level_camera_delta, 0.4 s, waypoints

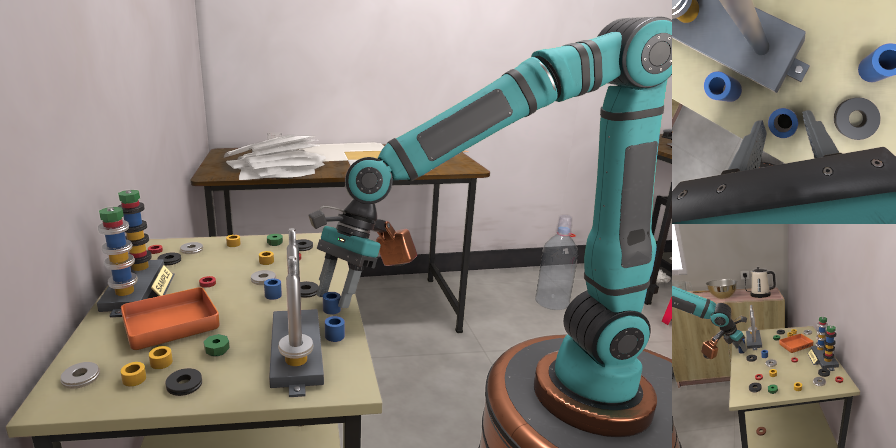R -7 461 842, -29 91 -29, -71 0 71, 48. Camera 489, 0 35 94, 100 1 0

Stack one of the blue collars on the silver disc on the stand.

R500495500500500500475
